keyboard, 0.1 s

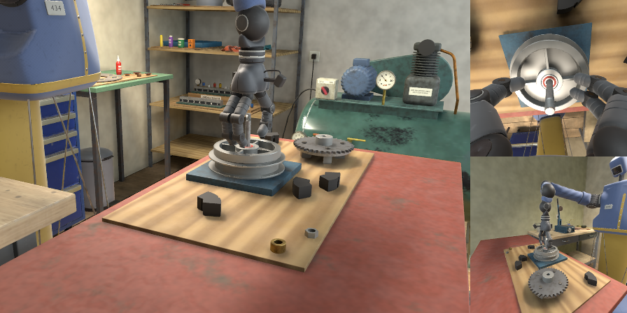R 43 271 1054, 2 100 -1, -57 0 -82, 83, tips 0 -53 165, 15 53 167, -15 52 168. Camera 374, 1 29 96, 100 -3 0

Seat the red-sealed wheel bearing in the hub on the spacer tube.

> d6 r4 s7 k1 q1 l2 x20 thumb 0 4 -1 index 0 -8 -1 middle 0 -11 -1
